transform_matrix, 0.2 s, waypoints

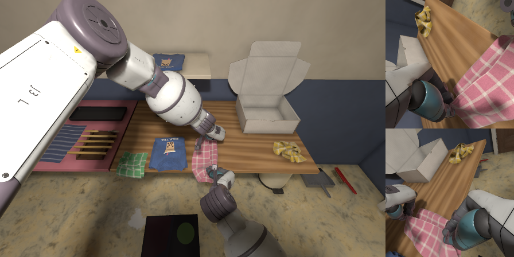R 595 -79 850, 71 46 -53, 30 -89 -35, 0, tips 21 51 154, 30 63 155, 6 58 154. L 802 -81 851, 59 30 -75, -12 95 28, 0, tips 19 -50 154, 30 -63 155, 6 -62 155. Base. Head 0 43. Camera 165 0 1504, 73 0 -68, 0 -100 0
right matrix: 0.631 0.300 0.715 0.595 -0.094 -0.885 0.455 -0.079 0.770 -0.355 -0.531 0.850; gripper: 0.000; thumb: 0.021 0.051 0.154; index: 0.030 0.063 0.155; middle: 0.006 0.058 0.154
left matrix: -0.801 -0.118 0.587 0.802 0.076 0.952 0.296 -0.081 -0.593 0.281 -0.754 0.851; gripper: 0.000; thumb: 0.019 -0.050 0.154; index: 0.030 -0.063 0.155; middle: 0.006 -0.062 0.155
base: 0.000 0.000 0.000
head: -0.001 0.752

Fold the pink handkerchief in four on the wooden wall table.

right matrix: 0.631 0.301 0.715 0.595 -0.161 -0.851 0.500 -0.096 0.759 -0.430 -0.489 0.833; gripper: 0.001; thumb: 0.023 0.067 0.148; index: 0.029 0.051 0.150; middle: 0.006 0.055 0.152
left matrix: -0.803 -0.118 0.584 0.802 0.126 0.924 0.361 -0.098 -0.583 0.364 -0.727 0.835; thumb: 0.023 -0.068 0.149; index: 0.029 -0.051 0.151; middle: 0.007 -0.056 0.152
head: -0.003 0.752
